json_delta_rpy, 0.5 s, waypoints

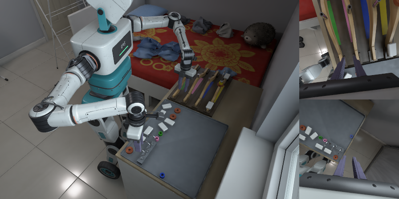R 398 -404 1029, 0 0 -100, 17 -99 0, 26. L 451 189 871, 0 0 -100, 96 -28 0, 32. Base. Camera 621 -829 1772, -26 66 -70, 93 36 -2

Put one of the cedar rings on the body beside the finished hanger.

{"right": {"position": {"x": -0.9, "y": -0.9, "z": 0.1}}, "left": {"position": {"x": -0.3, "y": -1.1, "z": 0.0}, "rotation": {"roll": 0.1, "pitch": 0.0, "yaw": 0.0}}, "base": {"forward": 0.0, "left": 0.0, "turn_left": -14.5}}
